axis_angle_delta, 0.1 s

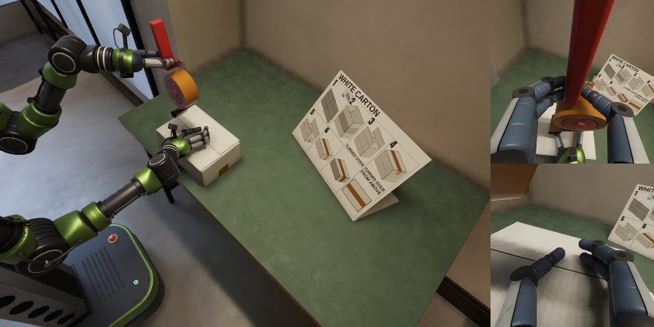R 654 -68 120, 96 21 -19, 26 -92 30, 20, tips 0 -19 146, 12 18 147, -12 18 146. L 617 -2 384, 92 4 -39, 14 -96 23, 16, tips 0 17 145, 12 -15 146, -12 -17 146. Base. Camera 358 -689 855, 36 46 -81, 78 -62 0

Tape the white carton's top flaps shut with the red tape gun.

right position: 0.1 0.0 -0.7; rotation: -0.87 -0.40 -0.29 0.8; gripper: 2.4; thumb: 0.0 -0.5 0.1; index: 0.0 0.1 0.0; middle: 0.0 0.0 0.0
left position: 0.8 -1.5 0.3; rotation: -0.40 -0.62 -0.67 2.8; gripper: 0.1; thumb: 0.0 -2.2 -1.1; index: 0.0 1.6 -0.6; middle: 0.0 1.8 -0.8
base: 0.0 0.0 0.0
